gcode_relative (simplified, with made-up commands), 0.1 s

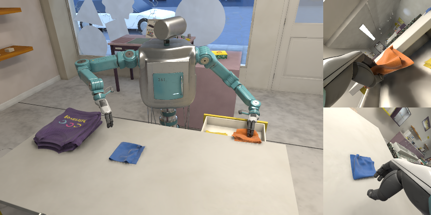R 471 -351 937, 0 0 -100, 91 41 0, 40, tips 15 19 124, 22 74 125, 4 74 125. L 440 467 785, 57 -22 -79, -74 28 -61, 0, tips 17 -41 122, 22 -56 125, 5 -56 124. Base. Camera 1570 -64 1618, -88 1 -48, 3 100 -4

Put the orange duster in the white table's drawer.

T1 G91 G1 X0.0 Y0.0 Z0.0 A0.0 B0.0 C0.0 S40.0
T2 G91 G1 X-4.9 Y1.4 Z-5.0 A0.5 B2.0 C0.0 S0.0
